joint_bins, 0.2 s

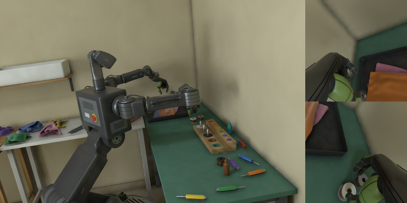R joints 93 42 -99 94 -114 54 -136, 585 -162 59, 1 -1 -100, 96 29 1, 51, tips 15 17 124, 23 83 125, 6 83 125, -10 40 65, -22 39 59. L joints 91 33 -80 68 -109 64 -152, 675 190 148, 3 -4 -100, -99 16 -4, 25, tips 15 -19 124, 15 -75 125, 6 -43 74, -10 -40 66, -21 -39 60. Torso joints 281. Base. Camera -655 -1244 663, 62 73 -29, 74 -67 -12

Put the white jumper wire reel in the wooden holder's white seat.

128 134 128 131 134 123 114 152 128 122 128 128 129 128 128 129 128 128 128 129 128 128 129 128 128 128 128 128 128 128 66 128 128 128 128 128 128 128 128 128 128 128 128 128 128 128 128 128 128 128
